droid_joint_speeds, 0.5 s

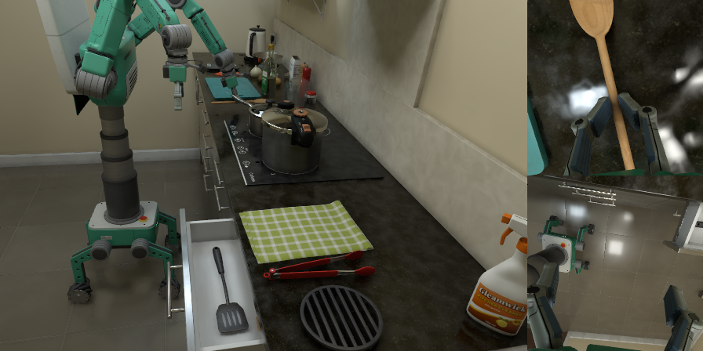R joints 163 -19 -44 122 29 -62 -56, 330 -440 376, 0 0 -100, 0 -100 0, 116. L joints 136 -4 17 100 -40 -24 54, 575 165 184, 31 3 -95, 10 -100 0, 12. Torso joints 316. Base. Camera 417 -1762 839, 14 86 -49, 99 -13 6

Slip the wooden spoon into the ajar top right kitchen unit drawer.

[0.00, 0.00, 0.00, 0.00, 0.00, 0.00, 0.00, 0.00, 0.20, 0.40, 0.33, 0.09, -0.13, -0.29, -0.68, 0.93, 0.001, 0.000, 0.000, 0.000]
